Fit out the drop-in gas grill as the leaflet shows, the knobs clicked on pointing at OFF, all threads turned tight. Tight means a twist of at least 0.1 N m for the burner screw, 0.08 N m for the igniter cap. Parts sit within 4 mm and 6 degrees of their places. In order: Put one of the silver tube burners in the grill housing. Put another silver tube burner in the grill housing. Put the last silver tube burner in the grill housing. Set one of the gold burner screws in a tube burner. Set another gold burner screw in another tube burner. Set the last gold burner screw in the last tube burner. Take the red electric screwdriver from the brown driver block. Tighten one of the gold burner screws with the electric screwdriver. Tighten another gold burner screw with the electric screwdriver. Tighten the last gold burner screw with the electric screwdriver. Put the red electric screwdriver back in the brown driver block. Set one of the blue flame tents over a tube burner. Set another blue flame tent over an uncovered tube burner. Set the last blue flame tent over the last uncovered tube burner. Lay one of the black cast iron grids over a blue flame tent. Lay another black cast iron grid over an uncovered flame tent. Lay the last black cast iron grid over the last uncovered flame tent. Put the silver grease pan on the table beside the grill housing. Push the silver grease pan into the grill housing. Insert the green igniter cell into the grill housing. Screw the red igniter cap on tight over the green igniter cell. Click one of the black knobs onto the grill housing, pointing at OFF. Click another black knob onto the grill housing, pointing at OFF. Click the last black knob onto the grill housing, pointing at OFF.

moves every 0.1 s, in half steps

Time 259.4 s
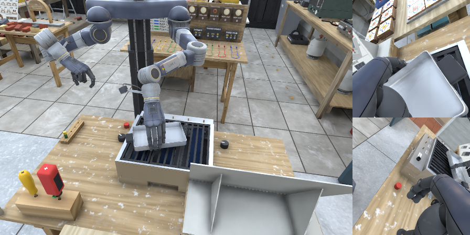C537 R400630483500600500599500489056t515511624i524582625m506582625r490540566l479539559e335615542 L488646414500600500477500597096t516519619i521386620m504388623r488389620l472397603e527593499

B483527574
B484526571
B485523566
B487521559
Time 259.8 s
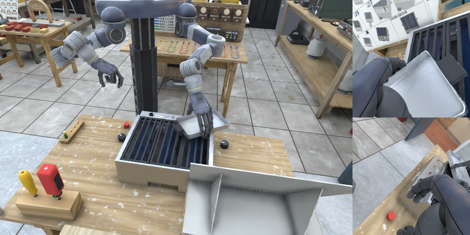C537 R427630484500600500600500509056t515511624i524582625m506582625r490540566l479539559e355615527 L527645432500600500459500591096t516519619i521386620m504388623r488389620l472397603e552593527

B489518550
B492515539
Lr500510503l500499500 B494510529
B496506517
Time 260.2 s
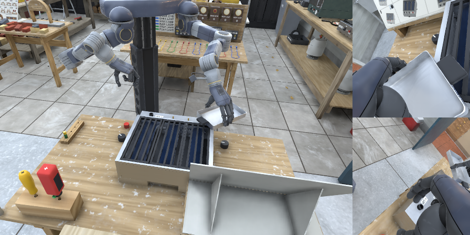C537 R447630487500600500598500522056t515511624i524582625m506582625r490540566l479539559e369615520 L552645449500600500447500585096t516519619i521386620m504388623r487389620l472396603e563593546

hold
hold
hold
hold
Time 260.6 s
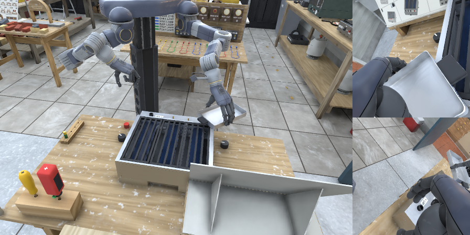C537 R446630487500600500598500522056t515511624i524582625m506582625r490540566l479539559e370615520 L552646449500600500447500585096t516519619i521386620m504388623r487389620l472396602e564593547

hold
R472512488500504500500t500503500i500498500m500498500 L493496519500516500500
R440526470500508500500t500512500i500490500m500490500 L481496532500530500500
R427530462500510500500t500513500i500488500m500488500e491512535 L478496538500536500500
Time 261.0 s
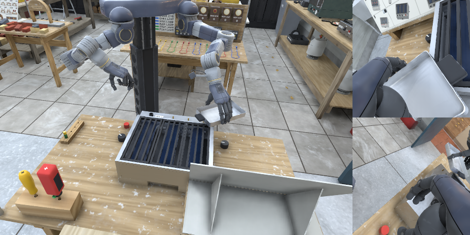C537 R438634482501600501598499518044t515518624i524577625m506577626r490540566l479539559e369618524 L549645454500600500460500591096t516520619i521386620m504388623r487389620l472396602e568594551

R427528462500510500500t500507500i500492500m500492500e490506528 L478496536500536500500
R429530463499510502500t501508499i500496500m500496499r500500499l500500499e494506521 L481496534500536500500
R432530461498508501500t501500500i500497500m500497500r499500500l500499500e496504515 L481498534500536500500
R432530461498508501500t500502500i500497500e497502510 L480498536499534502500
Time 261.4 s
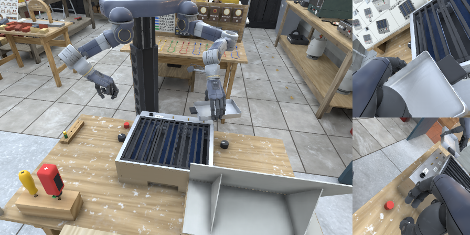C537 R424640474501600500599499512030t515525624i524570625m506570625r490540566l479539559e367619530 L545645460501600500483500599096t516520619i521386620m504388623r487389620l472396602e575596557

R429530463499510502500t501510498i499493499m500493499r500500499l500500499e498500506 L480496536499534502500
R429528463499510502500t500501500i500499500m500499500r501500500l501500500e498494501 L481494534500536500500
R431528463499510502500t500508498i500495499m500495498r500500499 L480496536500536500500
R431530463500510500500t499495501i500503500m500503500r500500501l500500501 L480498536502534501500
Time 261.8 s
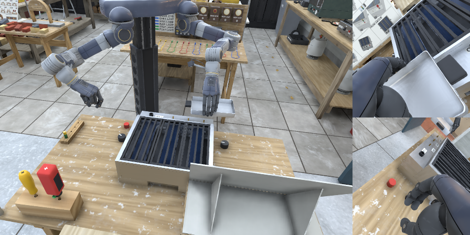C537 R408647465500600501600500504022t516529623i523566625m506566625r490540566l479539559e367619531 L541645467501600499510500599096t516520619i521386620m504388623r487389620l472396602e580599563

R431530463498510499500 L481498534502534501500
R432528461498510501500i500503501 L481498534500536500500e510510517
R430528461499508502500m500501501 L480496536500536500500e510508517
R429528463499508502500 L480496536499534502500e507508512
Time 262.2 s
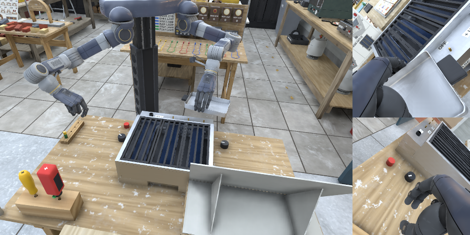C537 R390655455501600501600499496028t515526624i523568626m506569625r490540566l478539560e367618527 L536645475500600500540500592096t516520619i521386620m504388623r487389620l472396602e582601568

R431528463498510501500 L480498536499534502500
R431528463498510501500 L480498536500536500500
R436526467499508502500e509474457 L481496534502536501500
R462516480499506502500 L479496534502536501500
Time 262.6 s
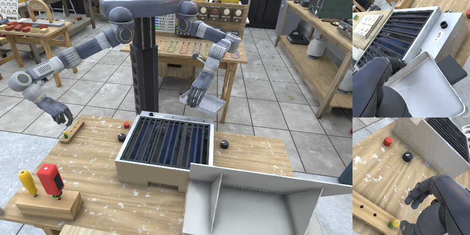C537 R376661447500600501599500490028t515525624i523568626m506568625r490540566l478539560e369613519 L531644482500600500563500577096t516520619i521386620m504388623r487389620l472396602e583604570

L481496534500534500500
R499498502 L480496536500534500500i501514505r501511503
R501496504 L480496536500536500500e498504499
L480498536500536500500e497502497
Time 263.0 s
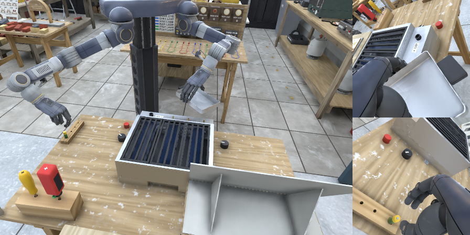C537 R376662446500600500599500489028t515525624i523568626m506568625r490540566l478539560e369613518 L526644490500600500582500557096t516520619i522386620m504389624r488389620l472396602e583606571

L481498534500534500500e497504497
L479498534500534500500e494506492
L481498534500536500500e494504492
L481500534500536500500e492502490
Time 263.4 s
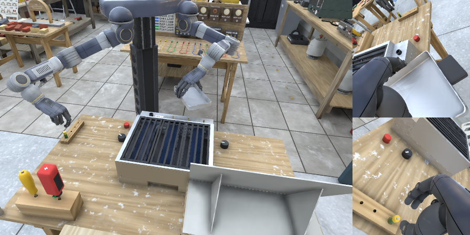C537 R376662446500600500599500489028t515525624i523568626m506568625r490540566l478539560e369613518 L522644497500600500594500533096t516520619i522386620m504389624r488389620l472396602e582607570

L481502532502534501500e491504487
L484504529502534501500e491504487
L485504527500536500500e489506487
L485508525500536500500e488504484
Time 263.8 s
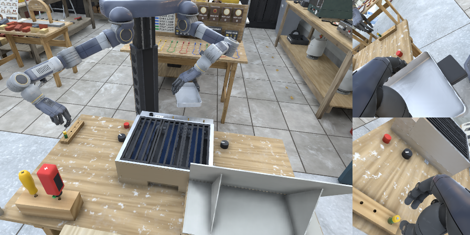C537 R376662446500600500599500489028t515525624i523568626m506568625r490540566l478539560e369613518 L518645502500600500600500509096t516520619i522386620m504389624r488389620l472396602e580608567

L488514524500534500500e488504484
L487522527500528500500e490510491
L484534529500520500500e492518498
L487556526500512500500e494528507
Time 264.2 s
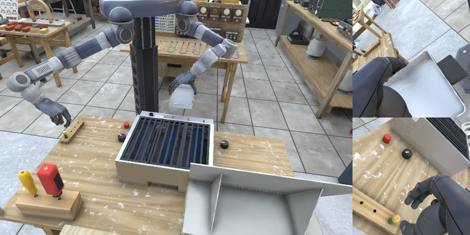C537 R376662446500600500599500489028t515525624i523568626m506568625r490540566l478539560e369613518 L515653508500600500599500486096t516520619i522386620m504389624r488389620l472396602e578610566

L491574520e493538513
L495582511e490540514
L498584506e487538509
L499584502e485538509
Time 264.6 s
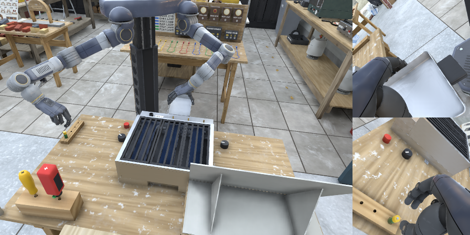C537 R376662446500600500599500489028t515525624i523568626m506568625r490540566l478539560e369613518 L514671510500600501599500486096t516520619i522386620m504389624r488389620l472396602e576619569

L499578502e484534506
L501546502
L501512502
hold
hold
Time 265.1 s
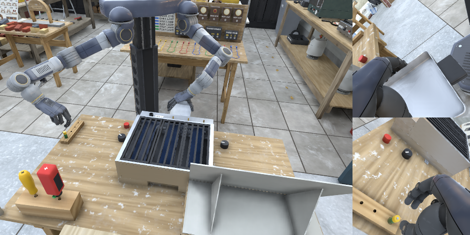C537 R376662446500600500599500489028t515525624i523568626m506568625r490540566l478539560e369613518 L513680510500600501599500486096t516520619i522386620m504389624r488389620l472396602e574624570

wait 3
R501498502
hold
hold
L500494494509502498500
L498492485518502496500t497488503i499514505r500510503
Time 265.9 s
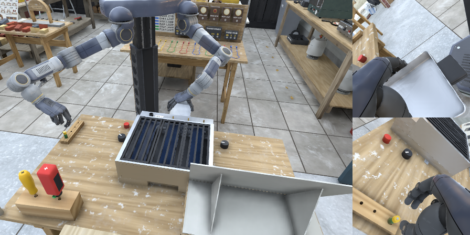C537 R376662446500600500599500489028t515525624i523568626m506568625r490540566l478539560e369613518 L513679509501600505599500485096t516520619i522386620m504389624r488389620l472396602e573623568

L495490480521502497500
L494490482521502497500
L496492484
L497494489502500499500
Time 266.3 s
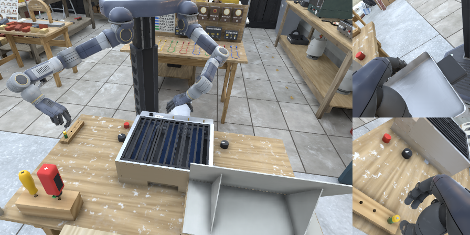C537 R376662446500600500599500489028t515525624i523568626m506568625r490540566l478539560e369613518 L512678505502598517599500484096t516520619i521386620m504389624r487389620l472396602e567619558

L499492496
L500490500498500499500
L501498498494500500500
L501510496487500503500
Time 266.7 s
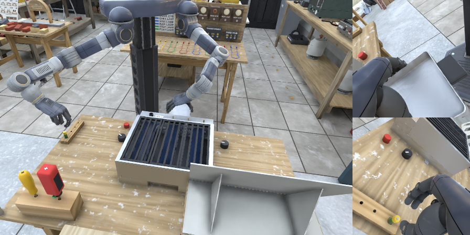C537 R376662446500600500599500489028t515525624i523568626m506568625r490540566l478539560e369613518 L512678503502599514599500484096t516520619i521386620m504389624r487389620l472396602e566619557

L499518496482500504500
L499522496481500503500
L501514498487500503500t495487503i500515505m501510502r501509503
hold
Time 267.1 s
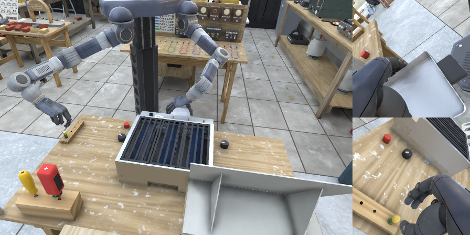C537 R376662446500600500599500489028t515525624i523568626m506568625r490540566l478539560e369613518 L512682502500600504599500484096t516520619i521386620m504389624r488389620l472396602e568622561

hold
hold
L498500485498500499500
L495502465496500499500e477488469
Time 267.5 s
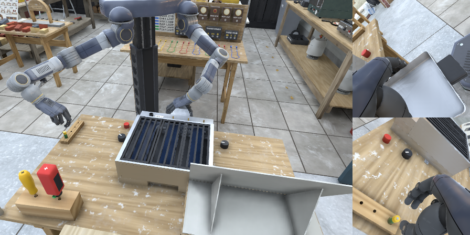C537 R376662446500600500599500489028t515525624i523568626m506568625r490540566l478539560e369613518 L512682500500600503599500484096t516520619i521386620m504389624r488389620l472396602e567622560

L492502459496500501500e472486466
L494502459496500501500e469488467
L494502461
L495502464496500501500
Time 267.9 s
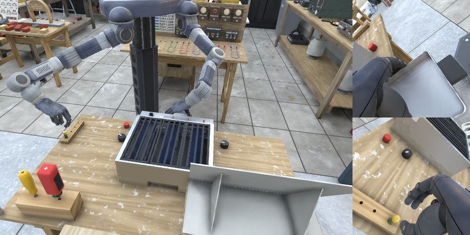C537 R376662446500600500599500489028t515525624i523568626m506568625r490540566l478539560e369613518 L510683490500600502599500484096t516520619i521386620m504389624r488389620l472396602e560619553

L497500479
hold
hold
hold
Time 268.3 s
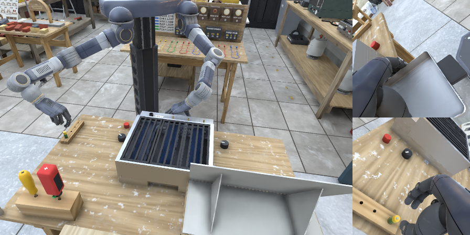C537 R376662446500600500599500489028t515525624i523568626m506568625r490540566l478539560e369613518 L510683487500600500599500484096t516520619i521386620m504389624r488389620l472396602e558619551

hold
L499498502
Lt497494502i500507503m501505501r500505502
Lt499500500i500500501m500500501r500500501
Lt500501499i500499499m500499499r500499499l500498499
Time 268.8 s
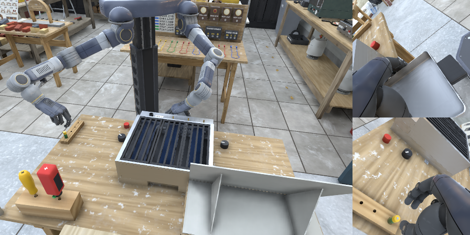C537 R376662446500600500599500489028t515525624i523568626m506568625r490540566l478539560e369613518 L510683487500600500599500484096t516521619i521383619m505387624r488387620l472396602e558619551

Lt500502498i500499498m500498498r500498498l500497498
Lt502504498i500496497m500496497r500497497l500496497
Lt499507495i500493494m500490492r500490493l501493494
Lt499508495i500492494m500490492r500492494l499488490
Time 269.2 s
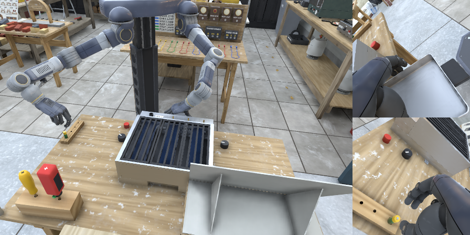C537 R376662446500600500599500489028t515525624i523568626m506568625r490540566l478539560e369613518 L510683487500600500599500484096t517527615i521379615m504381618r488381615l473392600e558619551

Lt497505496i500496496m500492493r500493494
Lt499502498r500495496
Lr500497497
hold
Ll499496497
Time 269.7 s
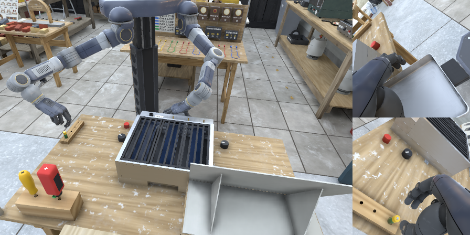C537 R376662446500600500599500489028t515525624i523568626m506568625r490540566l478539560e369613518 L510683487500600500599500484096t515531612i521376612m504375613r487375610l472385594e558619551

L503494513496500501500
L505482528487500501500l499496496
L510480550477500502500l499497497
L512486571470498504500l500498498e576530595
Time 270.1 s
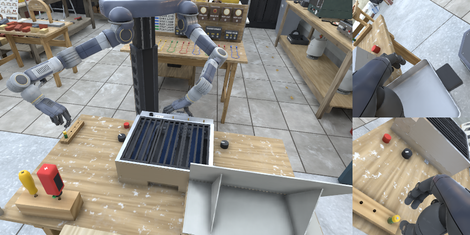C537 R376662446500600500599500489028t515525624i523568626m506568625r490540566l478539560e369613518 L510681491499600493599499484096t515531612i521376612m504375613r487375609l471381590e567622560

L513492582467498506500e568536611
L513494582467500508500e549542619
L518500573467502508500e530542620
L527508561467500506500e514542620
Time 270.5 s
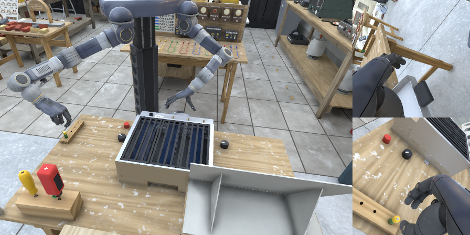C537 R376662446500600500599500489028t515525624i523568626m506568625r490540566l478539560e369613518 L514680508495594465599500485096t515531612i521376612m504375613r487375609l471380589e579630586

L540514546467500506500e500540616
L551522532467500506500e486538608
L561530520465500505500e474536597
L567534512465500505500
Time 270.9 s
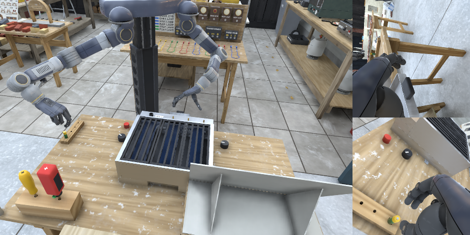C537 R376662446500600500599500489028t515525624i523568626m506568625r490540566l478539560e369613518 L525684515491581442599500485096t515531612i521376612m504375613r487375609l471380589e576639611

L555530494472500503500
L533520469483500502500
L511508449491500502500
L499496442
